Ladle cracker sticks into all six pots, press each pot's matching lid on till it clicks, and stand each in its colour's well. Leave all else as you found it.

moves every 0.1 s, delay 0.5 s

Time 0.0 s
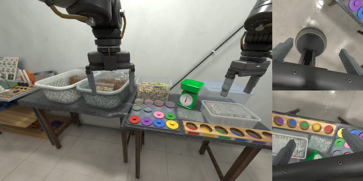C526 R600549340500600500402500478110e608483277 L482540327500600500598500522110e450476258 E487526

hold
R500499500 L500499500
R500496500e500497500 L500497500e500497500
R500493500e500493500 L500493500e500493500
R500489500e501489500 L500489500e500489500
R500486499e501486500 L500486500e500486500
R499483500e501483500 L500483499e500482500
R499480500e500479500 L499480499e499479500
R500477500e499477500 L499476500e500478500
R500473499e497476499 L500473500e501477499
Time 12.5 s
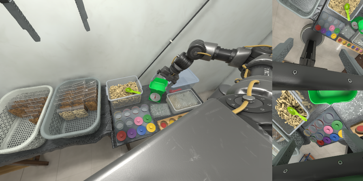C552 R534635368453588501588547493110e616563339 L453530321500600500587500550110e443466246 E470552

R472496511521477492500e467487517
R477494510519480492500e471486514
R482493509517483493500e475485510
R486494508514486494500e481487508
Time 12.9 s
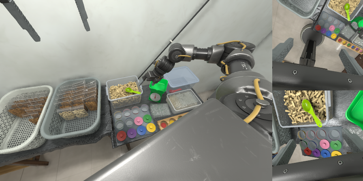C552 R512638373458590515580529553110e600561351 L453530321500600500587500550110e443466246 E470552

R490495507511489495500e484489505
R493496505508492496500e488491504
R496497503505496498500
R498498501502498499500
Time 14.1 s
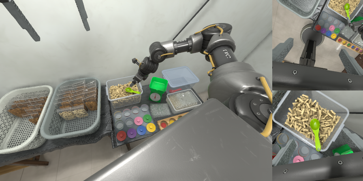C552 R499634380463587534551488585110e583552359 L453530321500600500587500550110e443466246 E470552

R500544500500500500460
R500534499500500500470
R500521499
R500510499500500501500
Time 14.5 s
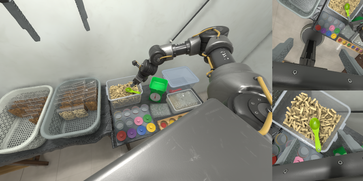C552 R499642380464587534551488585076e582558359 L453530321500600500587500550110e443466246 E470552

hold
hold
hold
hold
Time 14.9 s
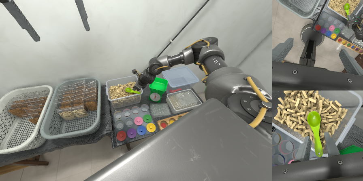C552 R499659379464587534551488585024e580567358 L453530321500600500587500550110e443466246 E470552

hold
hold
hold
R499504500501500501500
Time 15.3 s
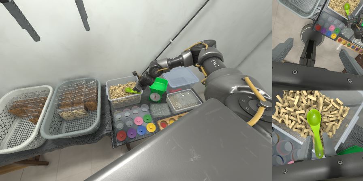C552 R499660380463587534551489585024e580568358 L453530321500600500587500550110e443466246 E470552

R498509501502500503500
R498515502502500504500e502510497
R497517502502500504500
R497517502502500503500
R497516502
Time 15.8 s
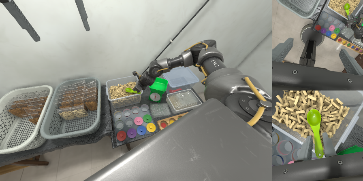C552 R499660380463586534551488585024e580568358 L453530321500600500587500550110e443466246 E470552

R497515503
R496514502
R497512501
R499508500
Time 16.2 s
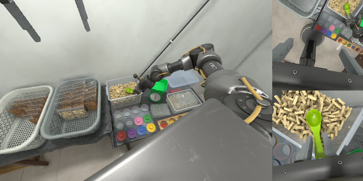C552 R498667380459584536552489585024e580573356 L453531321500600500587500550110e443466246 E470552

R500505499
hold
hold
hold
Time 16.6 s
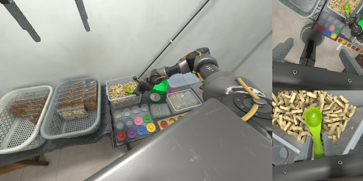C552 R496673382458583537552489585024e578577356 L453531321500600500587500550110e443466246 E470552

hold
hold
hold
hold
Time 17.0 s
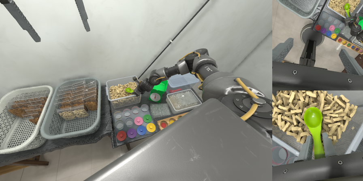C552 R496673382458583537552489585024e578578356 L453531321500600500587500550110e443466246 E470552

hold
hold
hold
hold
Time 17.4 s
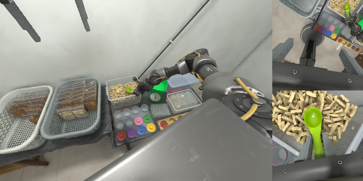C552 R496673382458583537552489585024e578578356 L453531321500600500587500550110e443466246 E470552

hold
hold
R501502498500499500492
hold
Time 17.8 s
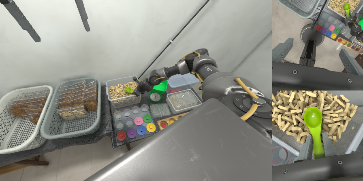C552 R496673382458583537552489585024e578578356 L453531321500600500587500550110e443466246 E470552

R501502499500500500492
R501502499500500499492
R500501499
R500501499500500500492
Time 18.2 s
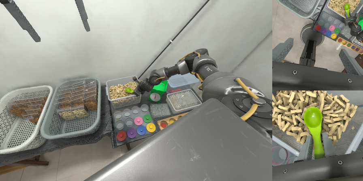C552 R496673382458583536552489585024e578578356 L453531321500600500587500550110e443466246 E470552

R500499499500500500500
R499494499497500498500
R499488500494499494500
R500481504491496490500
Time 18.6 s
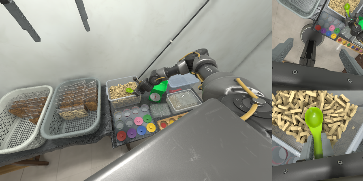C552 R496674382458583536552489585018e577578356 L453531321500600500587500550110e443466246 E470552

R502478509489491486500
R505481514490483484500
R507487519492475483500
R507492523494470484500
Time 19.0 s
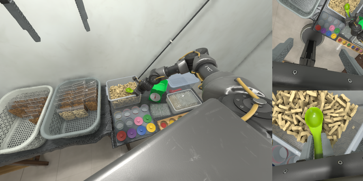C552 R496671382462587531550491586018e576575357 L453531321500600500587500550110e443466246 E470552

R505494524495469484500
R503496522496471485500
R501495519497474487500
R500496514498480490500
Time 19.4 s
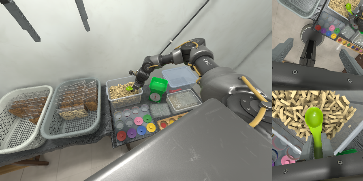C552 R498665387475596514529494596018e566565361 L453531321500600500587500550110e443466246 E470552

R500497509498487494500
R500499504499494497500
hold
hold
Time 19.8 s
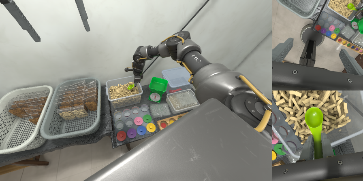C552 R500663395492600500487499599018e546560362 L453531321500600500587500550110e443466246 E470552

hold
R498508499501499498500
R497517498502499497500
R493525496502499497500
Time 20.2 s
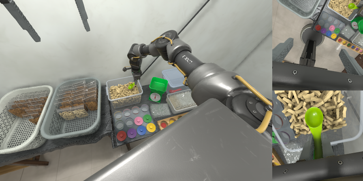C552 R500662398498600498475502597018e538560361 L453531321500600500587500550110e443466246 E470552

R490527497502499498500
R488527496
R487526496
R487524496499500503500
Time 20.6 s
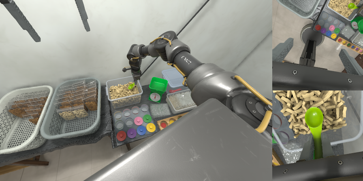C552 R499665398500600499475501597018e535563360 L453531321500600500587500550110e443466246 E470552

R486521495498500506500
R486516495497500512500
R485511495495500517500
R487506496494500521500
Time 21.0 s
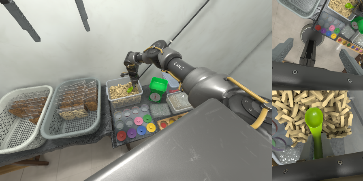C552 R494676397501600500474500597018e528571357 L453531321500600500587500550110e443466247 E470552

R486501496494500523500
R487496496494500521500
R488489496495500517500
R492482497496500514500
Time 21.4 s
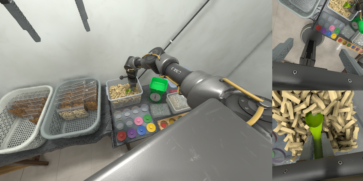C552 R488682395483598495474501597018e530577356 L453531321500600500587500550110e443466246 E470552

R497476498497502512500
R501471496498509510500
R503469492498518509500
R503469489495524506500e553495499
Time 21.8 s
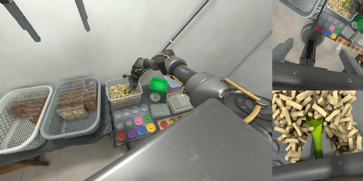C552 R484680393458590488474501597018e542580357 L453531321500600500587500550110e443466246 E470552

R502472487490527502500e538497497
R498477487482527495500
R496483487475525490500
R493485488470525488500
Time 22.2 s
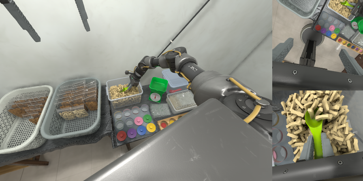C552 R484669391445584494491501600018e560576359 L453531321500600500587500550110e443466246 E470552

R493485490471524488500
R494487492475520490500
R496490495482514492500
R498494497490508496500
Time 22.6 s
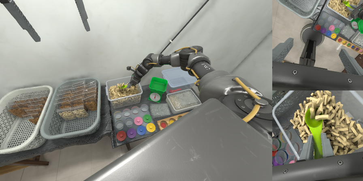C552 R483660387448585493524522595018e566574359 L453530321500600500587500550110e443466247 E470552

hold
R500500499
hold
hold
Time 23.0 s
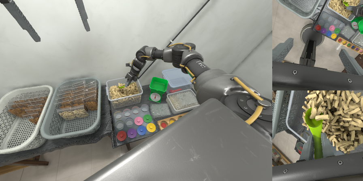C552 R482655383456587477553546571018e556571360 L453531321500600500587500550110e443466246 E470552

hold
R505499493502500500500
R513499485505500500500
R523498475509501501500
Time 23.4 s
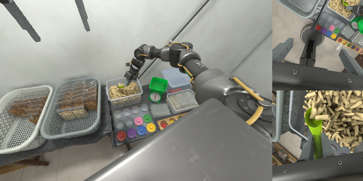C552 R481654383456587476555547568018e555571361 L453531321500600500587500550110e443466246 E470552

R532497466512502501500
R536495461513502502500
R536495460513502502500
R535496459513502502500
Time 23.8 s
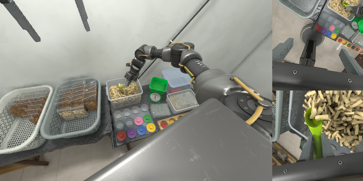C552 R484654380456587478555545570018e561572360 L453531321500600500587500550110e444466246 E470552

R532499460513501502500
R526508463511501501500
R519519466508501501500
R509533469e508519490
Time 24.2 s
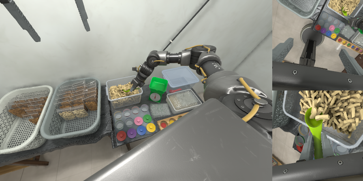C552 R499653364454589499557531576018e585572355 L453531321500600500587500550110e443466246 E470552

R501543472
R497547474
R496547475499502501500
R496539477495509506500
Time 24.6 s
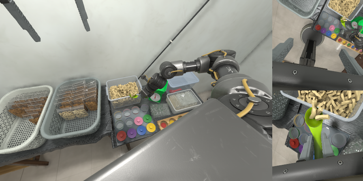C552 R508656351453588511558521578018e600575348 L453531321500600500587500550110e443466247 E470552

R496529481491517512500
R494517486485526518500
R492508490481532523500
R491501496477533525500
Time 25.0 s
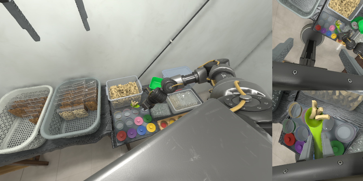C552 R508674340453587512559522578018e599587344 L453530321500600500587500550110e443466246 E470552

R491499500475532526500
R491496504472530526500e508513482
R493495505470529527500e506513483
R497494507469525527500
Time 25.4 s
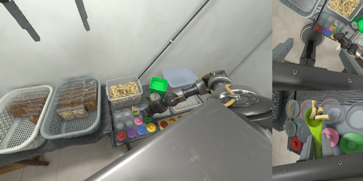C552 R505682334439578514572549549018e603597335 L453530321500600500587500550110e443466246 E470552

R500494507468523527500
R504493509466520527500
R507493510464518528500
R509493512464514528500
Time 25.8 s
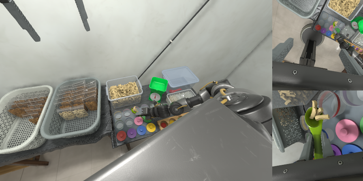C552 R502682334421558518558581493018e607603327 L453531321500600500587500550110e443466246 E470552

R511494512463512529500
R512495513462509528500
R512496512464506527500
R510495510474503523500
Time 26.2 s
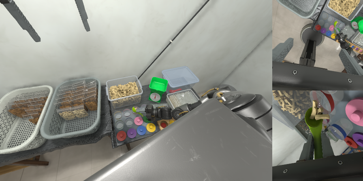C552 R503679338408534522516579441018e609608320 L453531321500600500587500550110e443466246 E470552

R507494506483502518500
R503493503493501511500
R501494501498501506500
hold
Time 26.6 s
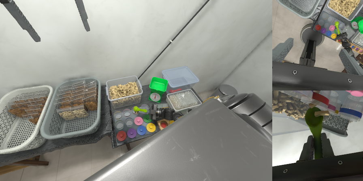C552 R508677343403508523482539410018e608616311 L453531321500600500587500550110e443466246 E470552

hold
hold
hold
R497494498509499493500e507487515
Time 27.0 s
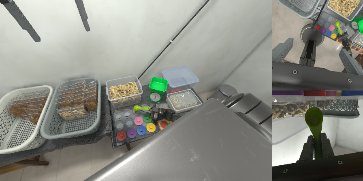C552 R510674345403493525474521406018e606622305 L453531321500600500587500550110e443466246 E470552

R494489496518497485500
R492485493529496476500
R491483491536494470500
R491480492540491467500
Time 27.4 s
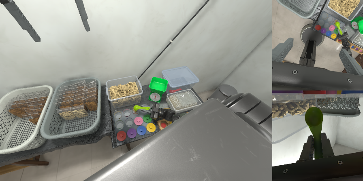C552 R510674345403493525474521406018e606622305 L453531321500600500587500550110e443466246 E470552

R492478495541488467500
R494475501540482469500
R496471507539477470500
R499470512537475470500
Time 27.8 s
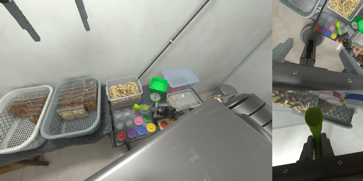C552 R507669342403514522490558419018e612608317 L453530321500600500587500550110e443466246 E470552

R500471514537474471500
R502476519535470473500
R503483524530466476500
R504493533524460478500e476478529
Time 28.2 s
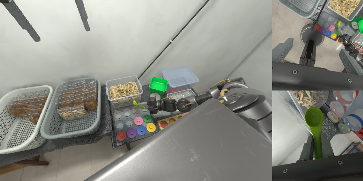C552 R505659343412545517538586466018e617591328 L453530321500600500587500550110e443466247 E470552

R504502539519455480500e465482533
R503504544516452480500
R500503545516453480500
R496501545516453480500
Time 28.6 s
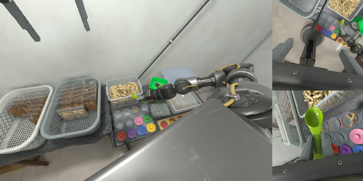C552 R505649350428568512568567529018e614579336 L453530321500600500587500550110e443466246 E470552

R492500543516453480500
R488498543516452480500
R486499541516454480500
R485505536515458481500
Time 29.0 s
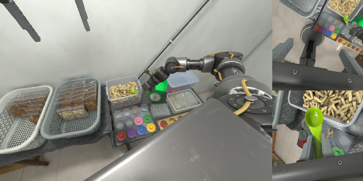C552 R507650368452587490539531586018e597572349 L453531321500600500587500550110e443466246 E470552

R485514528513466484500
R489531516509480489500
R493544505505492493500
R493547498
